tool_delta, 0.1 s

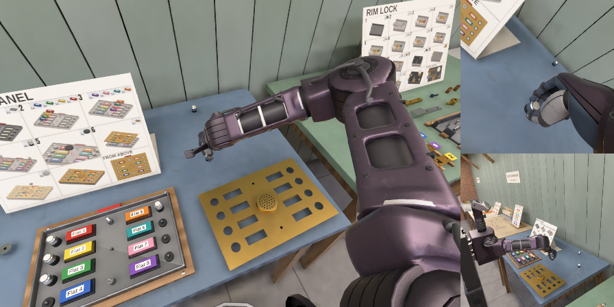R -68 500 425, 0 100 0, -39 0 92, 14, tips 13 25 104, 20 52 105, 5 52 105, -8 33 49, -18 33 45. Base. Camera 564, 0 76 65, 100 0 0

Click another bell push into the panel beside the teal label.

R548464494500500490486t501513496i499493498m500493497r500501498l500501498 B500500500
